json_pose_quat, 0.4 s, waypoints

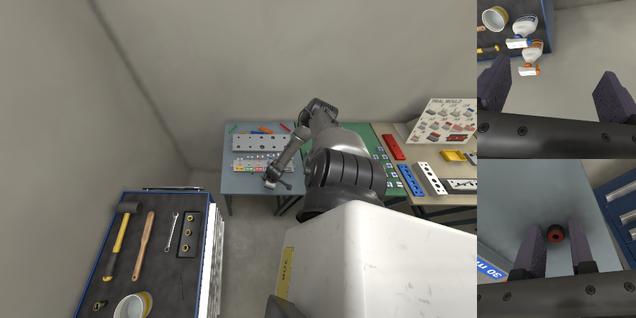R 121 -453 24, 0 0 -100, 3 100 0, 28. L 338 487 673, 0 0 -100, 0 100 0, 94. Base. Head -71 60. Camera 182 -63 920, 16 -48 -86, -95 -32 0
{"right": {"position": [0.121, -0.453, 0.024], "rotation": [0.001, 0.015, 1.000, -0.002], "gripper": 0.028}, "left": {"position": [0.338, 0.487, 0.673], "rotation": [0.000, 0.000, -1.000, 0.000], "gripper": 0.094}, "base": [0.000, 0.000, 0.000], "head": [-1.241, 1.040]}

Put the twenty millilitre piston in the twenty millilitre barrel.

{"right": {"position": [0.121, -0.454, 0.018], "rotation": [0.001, 0.014, 1.000, -0.002], "gripper": 0.015}, "head": [-1.239, 1.040]}
